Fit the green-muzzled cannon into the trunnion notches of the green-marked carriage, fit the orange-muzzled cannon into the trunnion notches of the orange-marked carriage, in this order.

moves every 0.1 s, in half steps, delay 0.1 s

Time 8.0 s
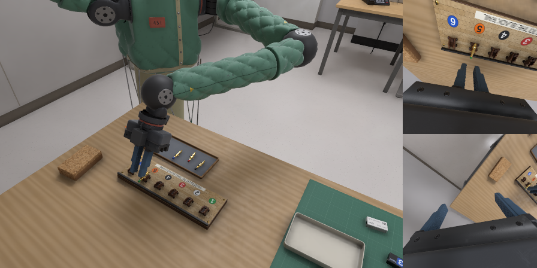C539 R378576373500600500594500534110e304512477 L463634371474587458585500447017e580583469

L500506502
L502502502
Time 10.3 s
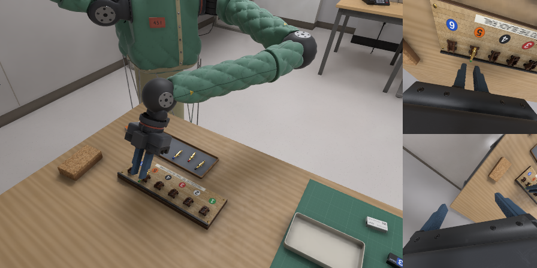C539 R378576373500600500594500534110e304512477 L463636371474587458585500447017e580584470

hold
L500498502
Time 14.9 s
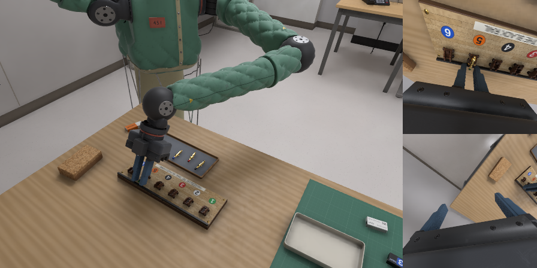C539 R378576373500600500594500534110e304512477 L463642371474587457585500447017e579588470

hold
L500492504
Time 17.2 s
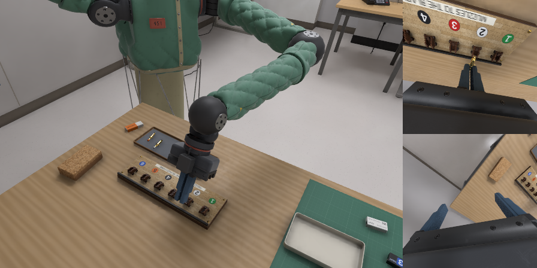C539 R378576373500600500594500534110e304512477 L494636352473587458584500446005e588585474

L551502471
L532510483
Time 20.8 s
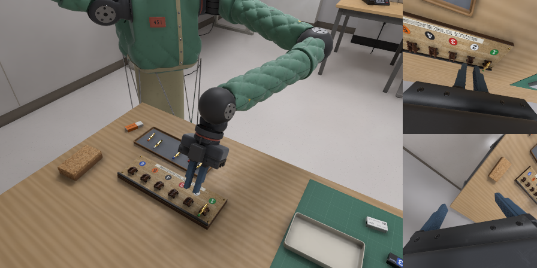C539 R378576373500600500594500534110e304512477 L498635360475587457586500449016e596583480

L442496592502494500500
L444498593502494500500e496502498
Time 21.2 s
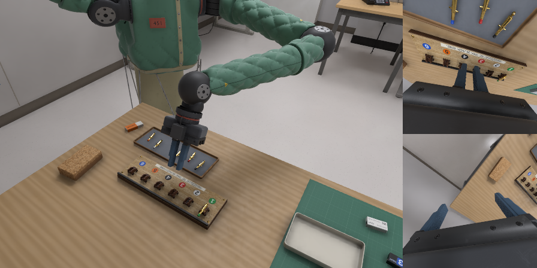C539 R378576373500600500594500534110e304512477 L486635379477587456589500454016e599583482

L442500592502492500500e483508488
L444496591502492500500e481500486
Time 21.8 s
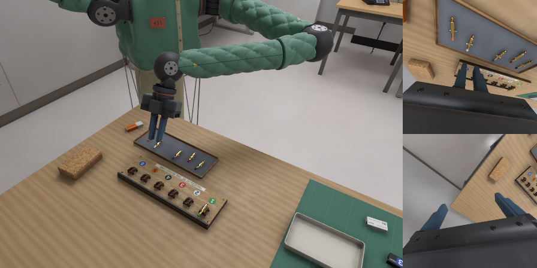C539 R378576373500600500594500534110e304512477 L469635407482588456592500461016e595582479

L468506551500496500500
L483514532e485508490
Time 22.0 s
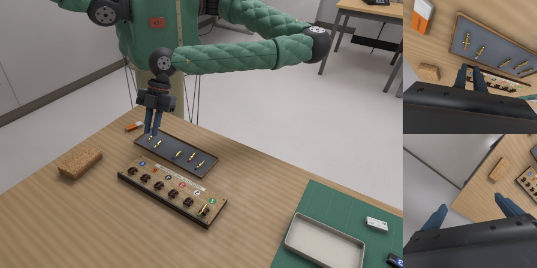C539 R378576373500600500594500534110e304512477 L464635414482588456593500463016e593583478

L492518515e487508493
L500514504e494512497
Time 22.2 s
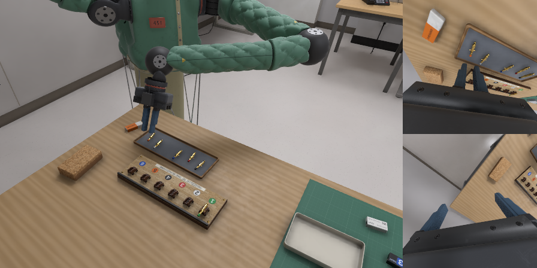C539 R378576373500600500594500534110e304512477 L461636419483588456593500464016e592584477

L502512502
L502504502
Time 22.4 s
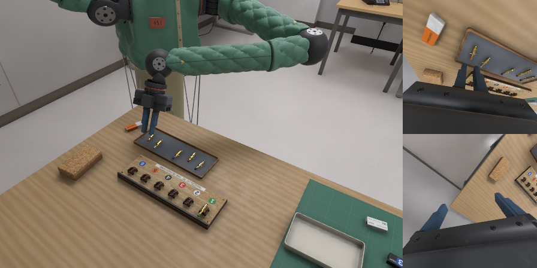C539 R378576373500600500594500534110e304512477 L461639419483588456593500464016e592585477

L502502502
hold
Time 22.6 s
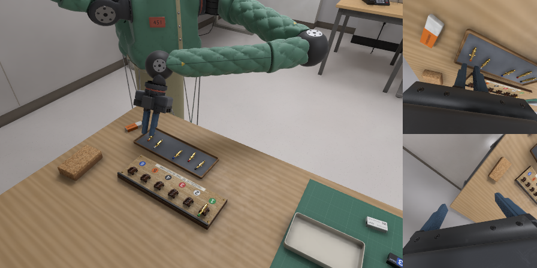C539 R378576373500600500594500534110e304512477 L461640419483588456593500464016e592585477

hold
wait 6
L500504502498502500500
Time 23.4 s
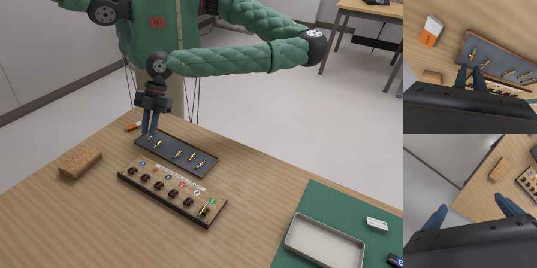C539 R378576373500600500594500534110e304512477 L461640419483588456593500464016e592586477

L500512502496504502500
L500518502496504502500
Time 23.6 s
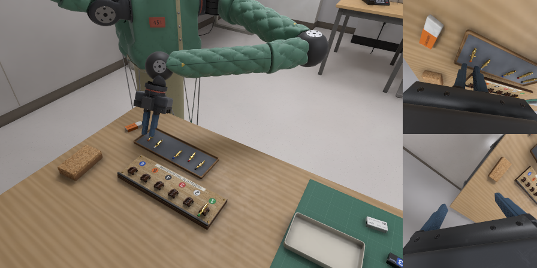C539 R378576373500600500594500534110e304512477 L461641419482588455593500463016e592586477

L500518502496502502500
L500514502
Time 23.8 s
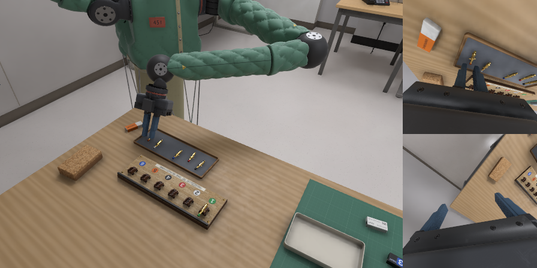C539 R378576373500600500594500534110e304512477 L461643419481587454592500462016e592588478

L500508502
L502504502
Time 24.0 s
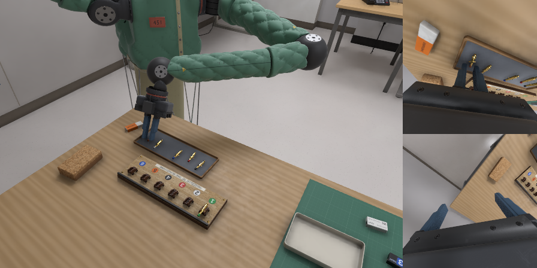C539 R378576373500600500594500534110e304512477 L461645419481587454592500462016e592589478

hold
hold
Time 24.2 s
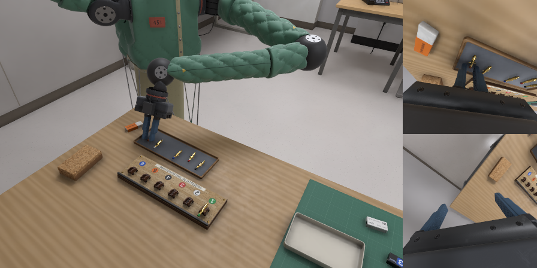C539 R378576373500600500594500534110e304512477 L461645419481587454592500462016e592590478

L500498502500500500484
hold
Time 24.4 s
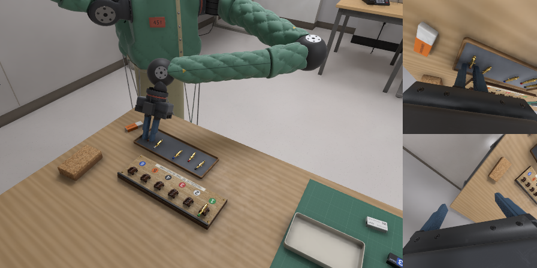C539 R378576373500600500594500534110e304512477 L461645419481587454592500462016e592590478

hold
hold
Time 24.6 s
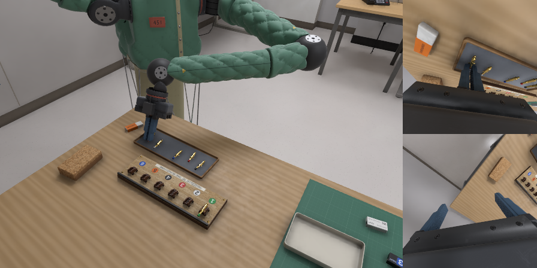C539 R378576373500600500594500534110e304512477 L460645419481587454592500462004e592590478

L502496502
L502490502
L502484502
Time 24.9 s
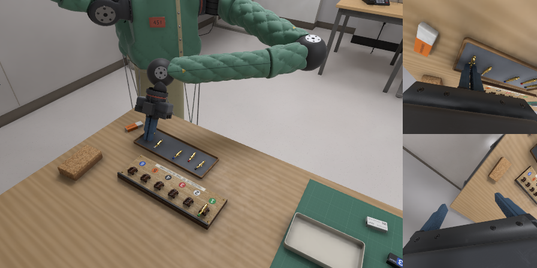C539 R378576373500600500594500534110e304512477 L460646419481587454592500462004e592590478

L502478502
L502476502
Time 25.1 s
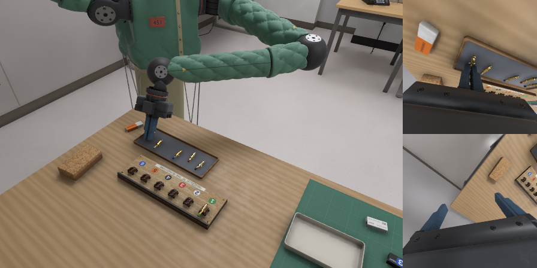C539 R378576373500600500594500534110e304512477 L461644419481587454592500462004e592589478

L500478502
L500484502
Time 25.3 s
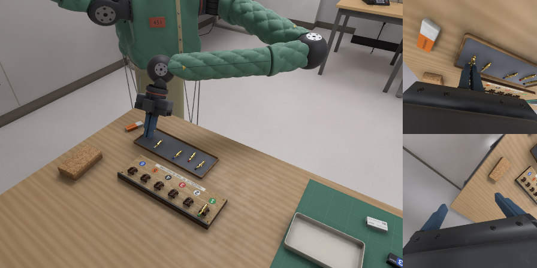C539 R378576373500600500594500534110e304512477 L461643419481587454592500462004e593588478

hold
hold
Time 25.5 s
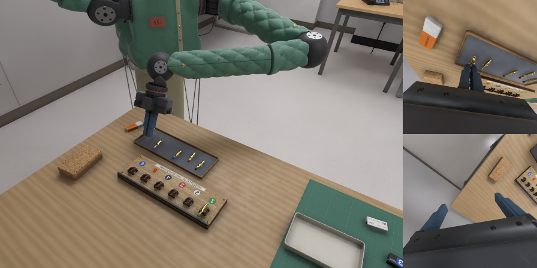C539 R378576373500600500594500534110e304512477 L461641419481587454592500462004e592587478

hold
L503490494
L502482482498502498500
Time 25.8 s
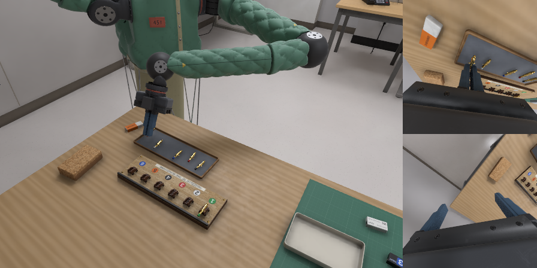C539 R378576373500600500594500534110e304512477 L461641419481587454592500462004e592587478

L502472464498504496500e489474489
L502468446497506494500
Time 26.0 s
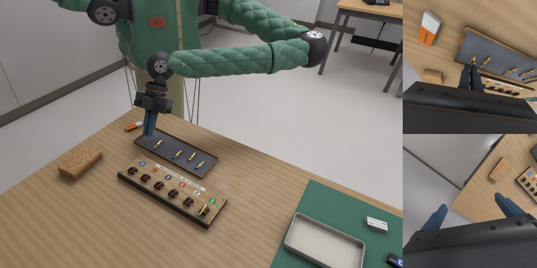C539 R378576373500600500594500534110e304512477 L461639417481587454592499461004e592586477

L504474422495508493500
L506486404493510491500
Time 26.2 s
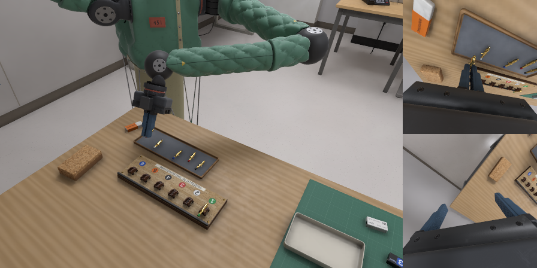C539 R378576373500600500594500534110e304512477 L461637413482587454592498460004e591582476

L509492392493510489500e462492476
L508494390493510489500e453488471
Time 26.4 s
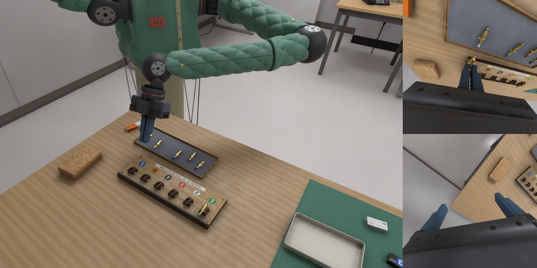C539 R378576373500600500594500534110e304512477 L461635402483586452590494457004e588581474

L505496400493510491500e455490473
L504496408493508491500
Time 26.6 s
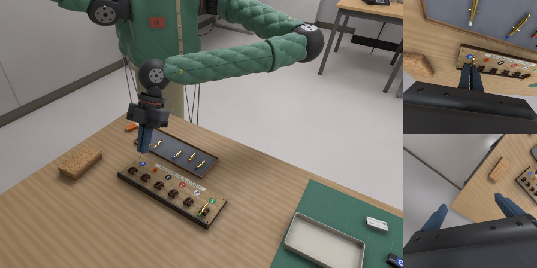C539 R378576373500600500594500534110e304512477 L462635393484586452588490454004e584579472

L506496422493508493500
L504502442495506493500
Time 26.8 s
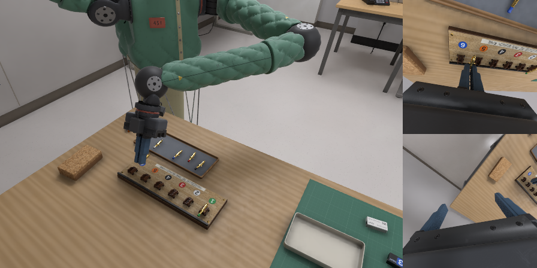C539 R378576373500600500594500534110e304512477 L462635380486585450586485451004e580578470

L504510464
L501514486
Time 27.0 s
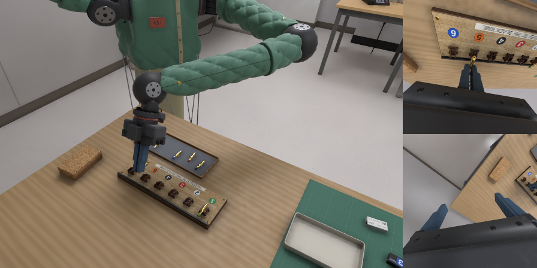C539 R378576373500600500594500534110e304512477 L463635375486585449585483449004e578578468

L502516498498500500500
L502510502
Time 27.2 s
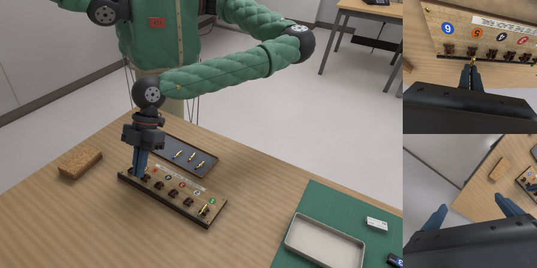C539 R378576373500600500594500534110e304512477 L463637372487585449584482449004e577579468

L500506504
L500500502
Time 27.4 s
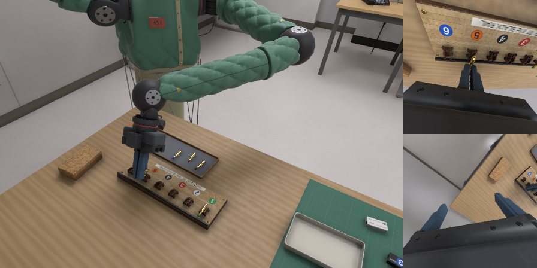C539 R378576373500600500594500534110e304512477 L463638371487585448584481449004e577580468

hold
L502496502
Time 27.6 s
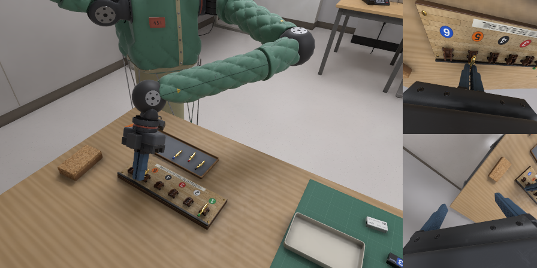C539 R378576373500600500594500534110e304512477 L463639371487585448584481449004e576581468

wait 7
L502498502
L502502502
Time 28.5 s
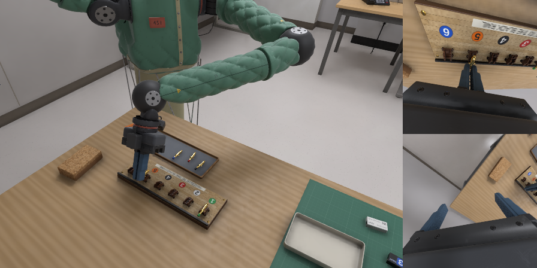C539 R378576373500600500594500534110e304512477 L463639371487585448584482449004e577581468

L502504502498502498500
L500504504
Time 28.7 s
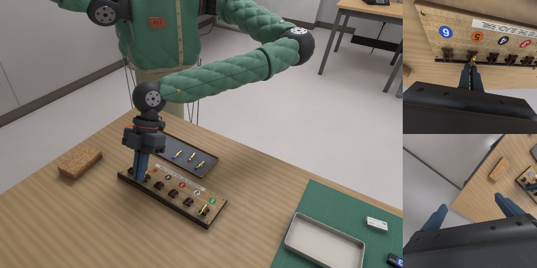C539 R378576373500600500594500534110e304512477 L463640371487585448584482449004e577581468

L500500504e488504495
L502500502e490504495
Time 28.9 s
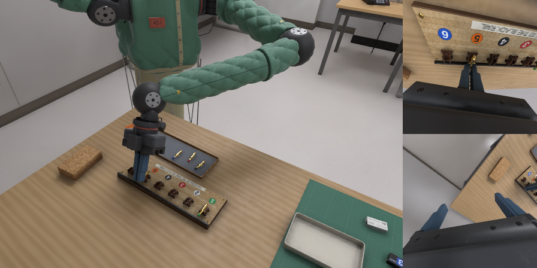C539 R378576373500600500594500534110e304512477 L463640371487584448583480448004e576581468

L502498502e490502495
Le488512495
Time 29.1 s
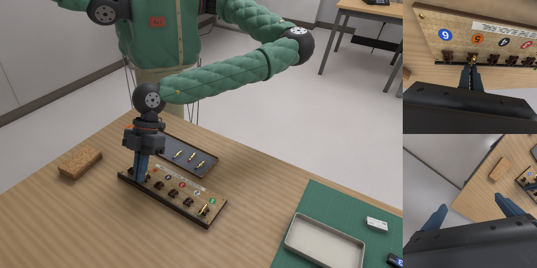C539 R378576373500600500594500534110e304511477 L463640371487584448583480448004e576580468

R502496502
hold
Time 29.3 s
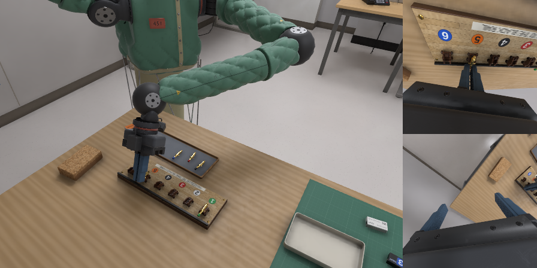C539 R378576373500600500594500534110e304512477 L463641371488584448583480448004e576580468

hold
hold
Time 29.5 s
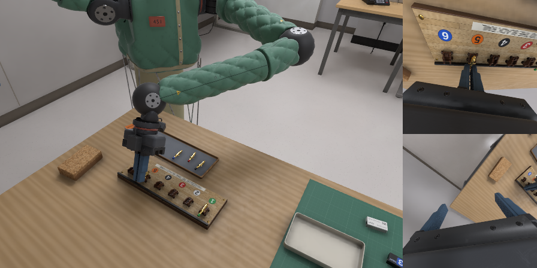C539 R378576373500600500594500534110e304511477 L463641372487584448583480448004e576581468

hold
hold
L502496502500500500512
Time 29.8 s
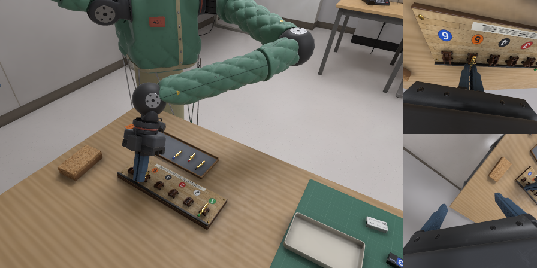C539 R378576373500600500594500534110e304511477 L463641372487584448583480448004e576581468

hold
hold
